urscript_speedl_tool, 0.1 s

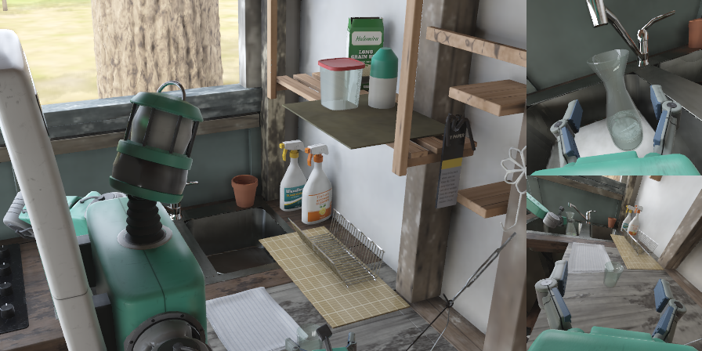R 118 838 1065, -13 18 98, 99 0 14, 116. L -402 974 1743, -15 14 98, 99 0 15, 98. Base. Camera 1030, 0 39 92, 100 0 0

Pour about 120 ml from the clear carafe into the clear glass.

speedl(in_tool([0.000, 0.000, 0.000, 0.00, 0.00, 0.00]), a=5) # right
rq_move(0) # right
speedl(in_tool([-0.003, 0.000, 0.048, 0.00, 0.00, 0.00]), a=5) # left
rq_move(79) # left
set_base([0.000, 0.000, 0.00])
